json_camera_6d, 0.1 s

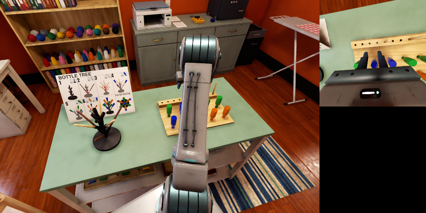R 134 -123 956, -12 46 88, 97 -11 19, 28. Base. Head -28 46. Camera 789, -1 -70 -71
{"arm": {"position": [0.134, -0.123, 0.956], "rotation": [-0.189, -0.883, 0.429, 0.974, -0.114, 0.195], "gripper": 0.028}, "base": [0.000, 0.000, 0.000], "head": [-0.493, 0.802]}

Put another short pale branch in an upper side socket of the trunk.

{"arm": {"position": [0.165, -0.136, 0.984], "rotation": [-0.187, -0.891, 0.413, 0.979, -0.137, 0.150], "gripper": 0.028}, "base": [0.000, 0.000, 0.000], "head": [-0.492, 0.802]}
